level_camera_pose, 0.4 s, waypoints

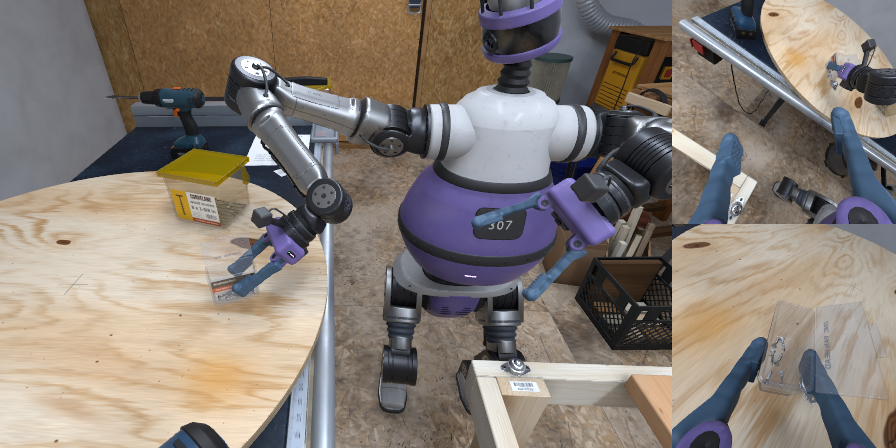R -172 460 511, -77 57 -29, -35 1 93, 38. L 231 332 410, -78 61 -10, -52 -56 65, 100. Camera 557, 0 56 83, 100 1 0
R457615378423557471465501593038 L558583352422561490448444565100

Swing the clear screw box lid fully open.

R438616384418558499499501600030
